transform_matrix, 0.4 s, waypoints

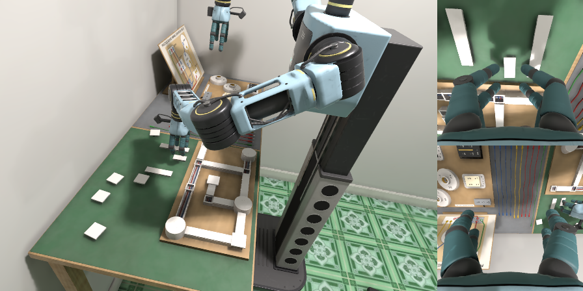R 390 -265 361, 0 0 -100, 0 100 0, 112, tips 19 -66 131, 19 66 131, -19 66 131, -19 -66 131. L 455 64 57, 0 0 -100, 2 -100 0, 33, tips 18 25 131, 19 -25 131, -19 -25 131, -19 25 131. Base. Camera 261 776 658, 6 -79 -62, -98 -15 10
right matrix: -1.000 0.001 -0.001 0.390 0.001 1.000 0.002 -0.265 0.001 0.002 -1.000 0.361; gripper: 0.112; thumb: 0.019 -0.066 0.131; index: 0.019 0.066 0.131; middle: -0.019 0.066 0.131; ring: -0.019 -0.066 0.131
left matrix: 1.000 0.025 -0.003 0.455 0.025 -1.000 0.005 0.064 -0.003 -0.005 -1.000 0.057; gripper: 0.033; thumb: 0.018 0.025 0.131; index: 0.019 -0.025 0.131; middle: -0.019 -0.025 0.131; ring: -0.019 0.025 0.131
base: 0.000 0.000 0.000

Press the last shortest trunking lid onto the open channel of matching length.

right matrix: -1.000 0.001 -0.001 0.391 0.001 1.000 0.001 -0.265 0.001 0.001 -1.000 0.360
left matrix: 0.999 0.033 0.004 0.455 0.033 -0.999 0.003 0.065 0.004 -0.003 -1.000 0.018; index: 0.019 -0.024 0.131; middle: -0.019 -0.024 0.131; ring: -0.019 0.024 0.131
